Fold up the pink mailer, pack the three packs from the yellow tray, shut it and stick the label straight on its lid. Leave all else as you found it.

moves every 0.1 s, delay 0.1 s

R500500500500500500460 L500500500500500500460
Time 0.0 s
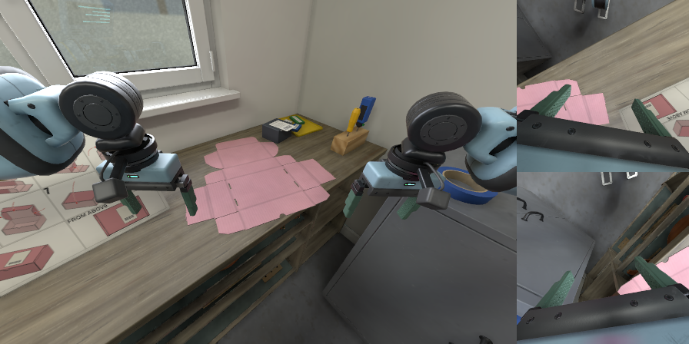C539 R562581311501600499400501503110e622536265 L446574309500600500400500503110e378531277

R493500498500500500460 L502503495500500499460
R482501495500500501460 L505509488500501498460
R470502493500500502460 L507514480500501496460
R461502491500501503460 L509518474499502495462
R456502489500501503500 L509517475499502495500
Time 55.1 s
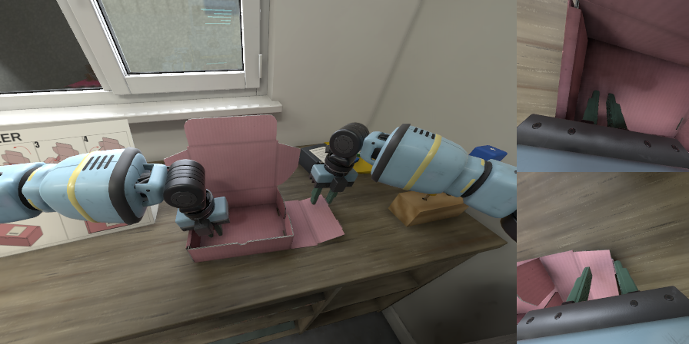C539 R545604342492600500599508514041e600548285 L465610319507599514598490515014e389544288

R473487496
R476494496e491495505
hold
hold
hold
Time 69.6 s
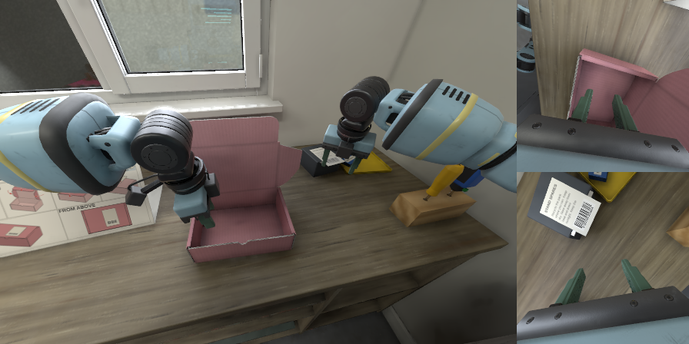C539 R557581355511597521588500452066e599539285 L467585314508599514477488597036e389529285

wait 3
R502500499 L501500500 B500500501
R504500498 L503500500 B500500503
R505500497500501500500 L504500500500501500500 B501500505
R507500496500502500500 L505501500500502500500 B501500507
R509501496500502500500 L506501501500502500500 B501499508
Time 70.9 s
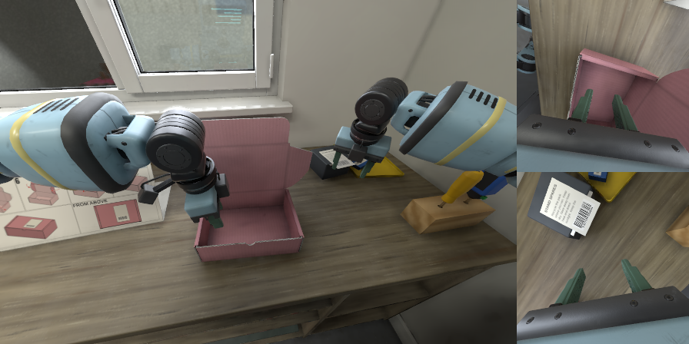C539 R564581350513597521585500448066e606539280 L473585314509599513482488598036e394529288

R518500489500504500500 L514500500500503500500 B503499517
R518501488500504500500 L515500500500504500500 B503499518
R519500487500504500500 L515500499500504500500 B503499520
R521500486499504500500 L515500499500504500500 B503499521
R521499485499504500500 L516500499500504500500 B503498521
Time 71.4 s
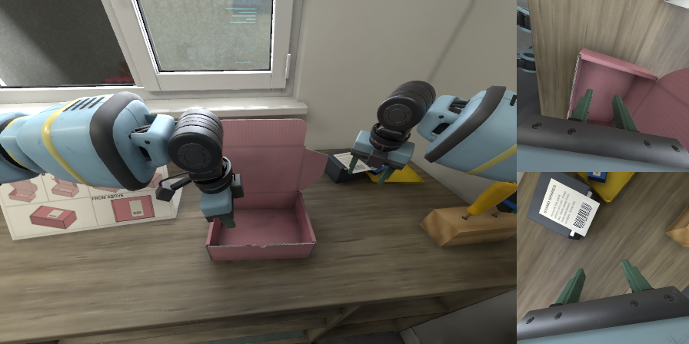C539 R574581344514597520581500442066e614540274 L480585314510599513489489599036e400529291

R521500484500504500500 L517500499500505500500 B503498522
R522500483500505500500 L518500498500505500500e516497505 B503498523
R522500482500505500500 L518500497500505499500e515496504 B503499523
R522500482500505500500e517498479 L518500497500505499500 B503499524
R522500481500505500500 L518500497500504500500 B504498524
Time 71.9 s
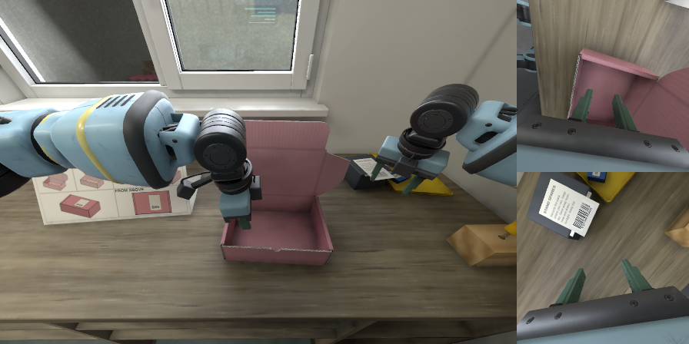C539 R585581335516597519576500435066e623541265 L490585313511599512498489599036e408528294

R521499481500505500500 L519500497500505500500 B504498524
R521502480499505500500 L519501497500505500500 B503498524
R520500480500505500500 L517500496500505500500 B503499524
R520499479500505500500 L517500495500505500500 B504499524
R520500480500504500500 L517500495500504500500 B504499523
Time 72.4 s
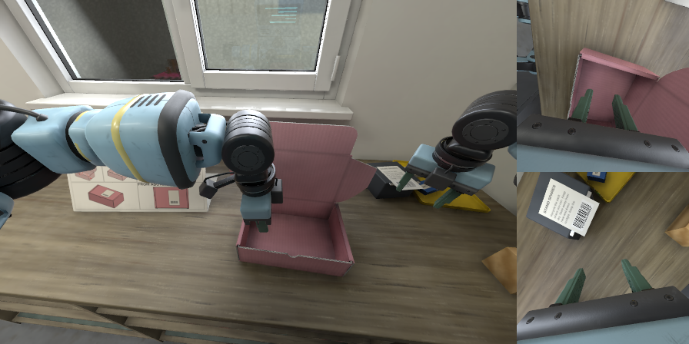C539 R597581324517597517570500428066e631541253 L499585311512599510507489599036e417528296

R519501481499504500500 L517500496500504500500 B503498523
R518500480499504500500 L517500495500504500500 B503498522
R516500480500504500500 L516500494500505500500 B503498521
R515500481500504500500 L515500495500504500500 B503499520
R514500482500504500500 L514500496500504500500 B503499520
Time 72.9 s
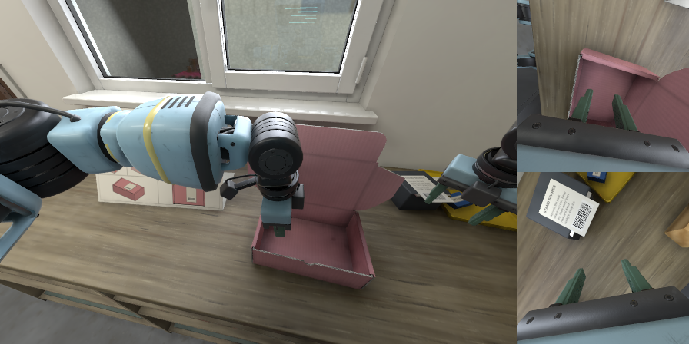C539 R607581313519597516564500423066e637542240 L509585309513599509515489598036e426529298

R513500483500504500500 L513500495500504500500 B503499519
R512500484500504500500 L512500495500503500500 B502499517
R512500485500503500500 L511500495500503500500 B502499515
R511500486500503500500 L510500496500503500500 B502499514
R509501488499503500500 L509500497500503500500 B502499513
